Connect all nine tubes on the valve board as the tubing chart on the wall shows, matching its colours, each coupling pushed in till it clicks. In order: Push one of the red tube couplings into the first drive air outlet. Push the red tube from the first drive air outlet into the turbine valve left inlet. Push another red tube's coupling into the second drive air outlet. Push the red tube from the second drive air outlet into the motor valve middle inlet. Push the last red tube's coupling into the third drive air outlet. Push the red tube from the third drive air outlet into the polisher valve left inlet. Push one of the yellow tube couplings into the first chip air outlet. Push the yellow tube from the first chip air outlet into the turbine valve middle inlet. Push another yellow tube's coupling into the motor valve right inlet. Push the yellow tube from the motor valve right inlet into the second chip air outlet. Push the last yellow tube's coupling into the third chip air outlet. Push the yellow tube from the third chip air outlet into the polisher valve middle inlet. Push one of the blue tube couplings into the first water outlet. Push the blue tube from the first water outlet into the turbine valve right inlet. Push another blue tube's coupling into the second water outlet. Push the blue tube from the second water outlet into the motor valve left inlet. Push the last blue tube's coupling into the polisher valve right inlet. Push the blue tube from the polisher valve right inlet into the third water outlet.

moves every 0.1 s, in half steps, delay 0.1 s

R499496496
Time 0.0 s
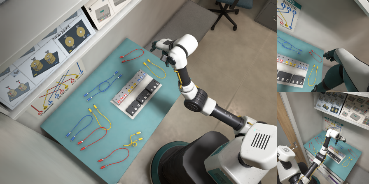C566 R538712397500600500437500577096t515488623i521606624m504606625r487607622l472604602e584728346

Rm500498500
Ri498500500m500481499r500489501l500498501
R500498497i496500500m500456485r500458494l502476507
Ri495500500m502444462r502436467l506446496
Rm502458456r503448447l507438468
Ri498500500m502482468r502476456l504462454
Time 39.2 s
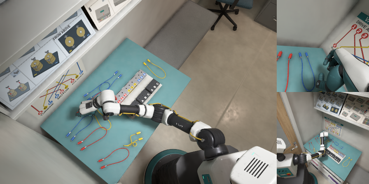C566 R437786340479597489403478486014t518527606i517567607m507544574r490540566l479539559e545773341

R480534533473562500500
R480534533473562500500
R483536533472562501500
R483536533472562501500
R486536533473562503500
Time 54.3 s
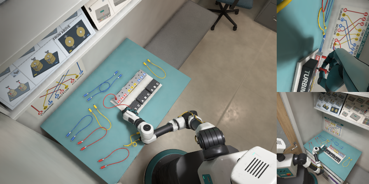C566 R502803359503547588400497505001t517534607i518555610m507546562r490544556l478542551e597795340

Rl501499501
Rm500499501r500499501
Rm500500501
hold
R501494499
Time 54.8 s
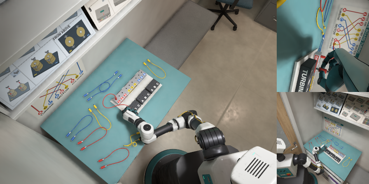C566 R502801359503547588400496505001t517533607i520555611m507545564r490542557l478541552e597795340

R501472499
R497446494497500500500
R476432473479492499500
R454432450460484496500t501506496
R434434442451476488500i501491495m500500499r500500499
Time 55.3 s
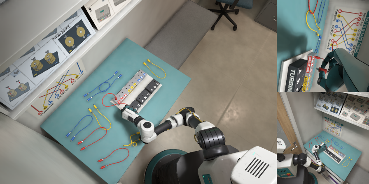C566 R499792356500555584400497502001t517533607i520555611m507545564r490542557l478541552e592792344

R426434448454472479500t501507495r500501499l500501499
R435442473461474472500t501508495i501490494
R450450495467478465500
R465462509470482462500
R479478502464482462500
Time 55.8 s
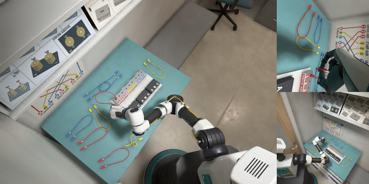C566 R485780348500578562403514482001t518533607i522555611m507545563r490543556l478542551e569775357

R488496492457480464500
R495520479451478468500
R496544466444480473500
R500564456438482478500t500504499r500500499
R502574450436486481500
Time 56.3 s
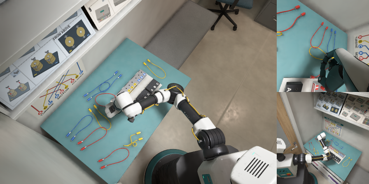C566 R482784344519594527416530454000t518538604i521549607m507545563r490543556l478542551e564757366

R506556462450492486500
R505528477
R502506491
R503500497499500501500t501503499i499498498m500501499
R501498499t500500501i498500500m499500500r500500501
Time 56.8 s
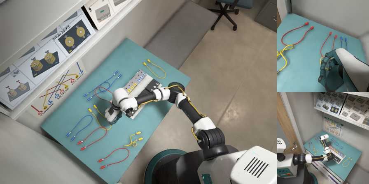C566 R483794337525597502421522443000t517538605i521548607m507545563r490543556l478542551e566756367

Rm500499502r500499502l501499502
R501496499t500499500m500499504r500499503l501499503
Ri500499499m500499504r500499503l501499503
Rt500501500r500499502
Rt501502499i501498498m500500502r500499502l500499501
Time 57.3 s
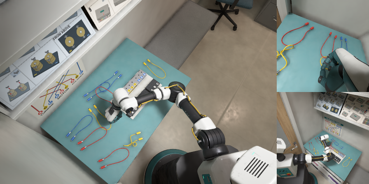C566 R483794337525597501421521443000t517537605i519550608m506544566r490542559l479541554e566755368

R501498499t501504498i501496497m500500501r500499500
R500496500501502499500t501505498i501495497m500501499r500500499l500500499
R495486509503514497500t500501499i500500498m499500500r500500499l501500500
R488472519507530495500t500495501i499509500m500499503r500500502l501499502
R484460529508544494500t500490502i498516501m500499505r500500504l501498503
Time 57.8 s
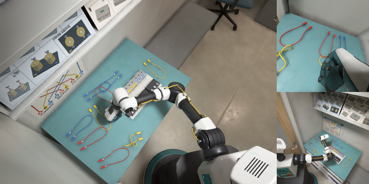C566 R482792338526596501418523448000t517538605i520550607m506544567r490541559l479540554e566756367

R482454535510552493500t500490503i498516502m500500503r500500504l500499505
R483452536510552495500t500492502i498510501m500500502r500501503l500501503
R486456533510550495500t500497500m500500503r500500502l500501503
R491462527508542497500l500500501
R494470521506534497500r500499501
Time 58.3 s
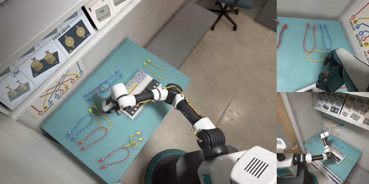C566 R478782347530595496405530488013t517527607i517567608m506543573r490541565l479539559e562756365

R499480513504520498500r500499501
hold
hold
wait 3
R503496497
hold
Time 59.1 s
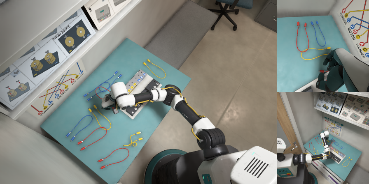C566 R478779349531595494405531501013t517527607i517567608m506543574r490540566l478539559e559757364

hold
hold
R501492499
R501480499e503484503
R503464497e501470499
R503448497e500458494
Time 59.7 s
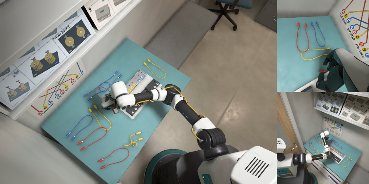C566 R478777349531595494405531500013t517527607i517567608m506543574r490540566l478539559e559756364

R503442497500500500500e497456492
R501436499e494454492
R501440499e495454493
R501448499e498456493
R500452497e498458493
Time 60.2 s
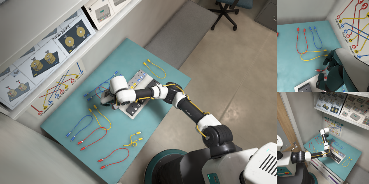C566 R478763349531595494405531500013t517527607i517567608m506543574r490540566l478539559e558745362

R500452497e498456496
R501454496e500456497
R503464497e504458498
R501480499e506474500
hold
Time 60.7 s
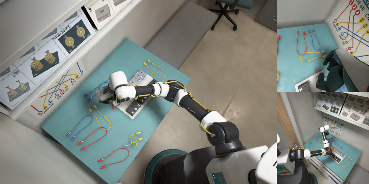C566 R478753349531595494405531500013t517527607i517567608m506543574r490540566l478539559e558735360

hold
hold
hold
hold
R499514504504518501500
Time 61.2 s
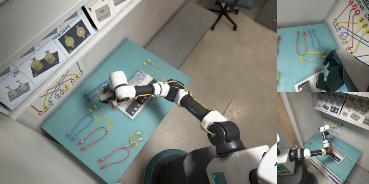C566 R478753349531595494405531500013t517527607i517567608m506543574r490540566l478539559e558734360

R492538512509538502500
R489558517510554504500
R490566520512562505500
R492568523514566508500
R495566520515566511500
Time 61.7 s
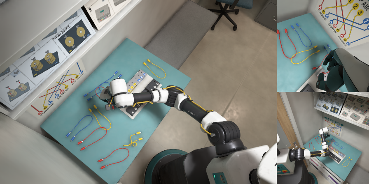C566 R475765353525596490412527538013t517527607i517567608m506543574r490540566l478539559e559742355

R501564520515568511500
R505564518513568512500
R509564517515566514500
R513564518516566512500
R518558519515560511500
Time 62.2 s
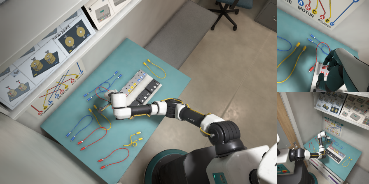C566 R475782358509599491446512583013t517527607i517567608m506543574r490540566l478539559e561755344

R521554519513554509500
R521544519513544509500
R518534516510534507500
R512518508507518504500
hold
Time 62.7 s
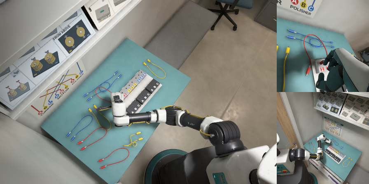C566 R479794363500600499481501598013t517527607i517567608m506543574r490540566l478539559e563763335

hold
hold
Rt504502501i500503502m500500501
Rt525514502i499517509m499503518r500499507l500500501
Rt543533495i501544508m498528545r498507532l500499513
Rt544549482i504562494m497579544r494547553l493522540
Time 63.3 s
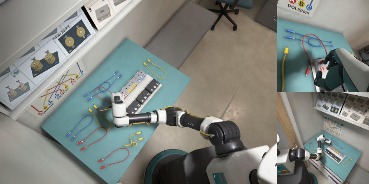C566 R479795364500600500482500598012t532533609i516578615m506543585r490539570l478539560e563763334

Rt523557470i507556480m499599515r491592534l483565537
R501494499500502500500t497549468i509534480m500582483r490594500l479579514
Rt488530479i507513488m501542476r499561478l486561487
R501496499t489512492i502500501m501510491l496525485
Rt497494506i494477520m500480513r503497502l500506495
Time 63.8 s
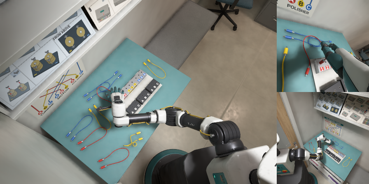C566 R479795364500600500483500599030t560602573i526642598m504652603r481641601l459617591e563763334

Rt495478514i491443530m499431521r503451521l503480512
Rt484463513i492419523m501401488r506409501l510442512
Rt471455503i497434509m502418459r507411463l517423482
Rt471463495i500461498m503459455r505447451l514443459
Rt481477496i501478496l510477461
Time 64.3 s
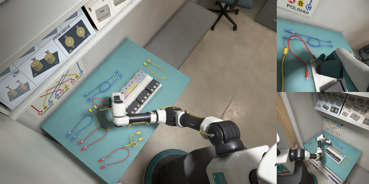C566 R479795364500600500483500599000t537562587i516568629m505547591r489545590l471548590e563763334

Rt490488497i501486497m500498493
Rt496495497i501489497m501499495r500500494l501500495
R501516499
R500550500i500498499m500500497r500501496
R501572499i500502501
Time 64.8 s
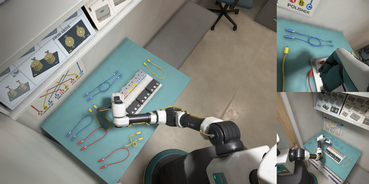C566 R479797363500600500483500599000t522544581i518546624m507543575r490540567l477539560e563763334

R501572499i500502501
R503560500
R503548500
R501528499i499501500m500501501
R503514497
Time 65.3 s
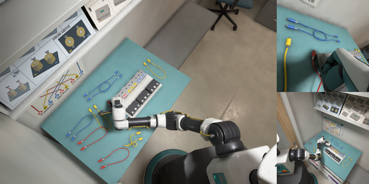C566 R479812364500600500483500599000t521544580i518547624m506543574r490541566l478539560e564766329

R496506499
R489506500499500499500
R479506497
R473506491
R471506487i499500500m500500501
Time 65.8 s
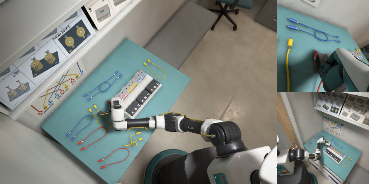C566 R477813363500600501484499599000t521544580i517548624m506544574r490541566l478539560e562766327

R470506483i500499500
R469504480i500499500
R469500480i500500499
R469498477m500500499
R469498477
